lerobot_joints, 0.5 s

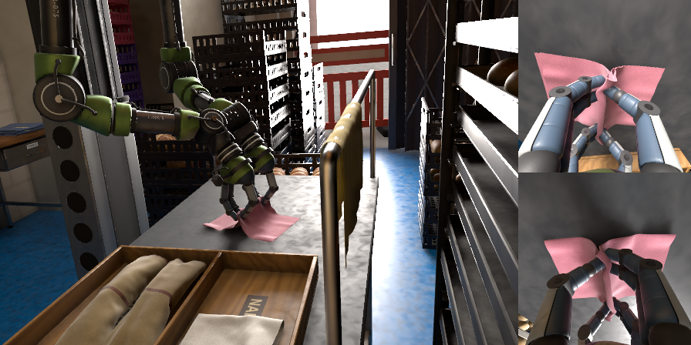R joints -37 -17 94 -38 -56 -111, 349 -87 49, 0 0 -100, -96 27 0, 0, tips 0 -7 142, 12 9 144, -12 8 145. L joints -40 -11 89 -23 -43 -143, 376 13 50, 0 -1 -100, 97 -26 0, 0, tips 0 6 143, 12 -8 145, -12 -8 145. Torso joints 836. Base. Camera 716 -1063 470, -29 91 -29, 96 28 -8
{"right_j1.pos": -37.5, "right_j2.pos": -16.9, "right_j3.pos": 93.6, "right_j4.pos": -38.3, "right_j5.pos": -56.4, "right_j6.pos": -111.0, "right_grip.pos": 0, "right_thumb_x.pos": 0.0, "right_thumb_y.pos": -6.9, "right_thumb_z.pos": 141.8, "right_index_x.pos": 11.5, "right_index_y.pos": 8.6, "right_index_z.pos": 144.5, "right_middle_x.pos": -11.5, "right_middle_y.pos": 8.0, "right_middle_z.pos": 144.6, "left_j1.pos": -39.6, "left_j2.pos": -10.6, "left_j3.pos": 88.6, "left_j4.pos": -22.9, "left_j5.pos": -43.0, "left_j6.pos": -143.2, "left_grip.pos": 0, "left_thumb_x.pos": 0.0, "left_thumb_y.pos": 6.4, "left_thumb_z.pos": 143.3, "left_index_x.pos": 11.5, "left_index_y.pos": -7.6, "left_index_z.pos": 145.3, "left_middle_x.pos": -11.5, "left_middle_y.pos": -7.8, "left_middle_z.pos": 145.2, "t1.pos": 835.6, "forward.pos": 0.0, "left.pos": 0.0, "turn_left.pos": 0.0}

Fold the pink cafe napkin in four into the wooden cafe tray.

{"right_j1.pos": -37.3, "right_j2.pos": -19.4, "right_j3.pos": 106.3, "right_j4.pos": -34.7, "right_j5.pos": -64.2, "right_j6.pos": -118.5, "right_grip.pos": 0, "right_thumb_x.pos": 0.0, "right_thumb_y.pos": -2.5, "right_thumb_z.pos": 139.9, "right_index_x.pos": 11.5, "right_index_y.pos": 2.9, "right_index_z.pos": 142.4, "right_middle_x.pos": -11.5, "right_middle_y.pos": 3.0, "right_middle_z.pos": 142.6, "left_j1.pos": -39.7, "left_j2.pos": -12.7, "left_j3.pos": 101.1, "left_j4.pos": -19.8, "left_j5.pos": -52.9, "left_j6.pos": -147.9, "left_grip.pos": 0, "left_thumb_x.pos": 0.0, "left_thumb_y.pos": -1.0, "left_thumb_z.pos": 140.1, "left_index_x.pos": 11.5, "left_index_y.pos": -1.0, "left_index_z.pos": 143.0, "left_middle_x.pos": -11.5, "left_middle_y.pos": -1.5, "left_middle_z.pos": 143.0, "t1.pos": 835.6, "forward.pos": -0.1, "left.pos": 0.0, "turn_left.pos": 0.0}
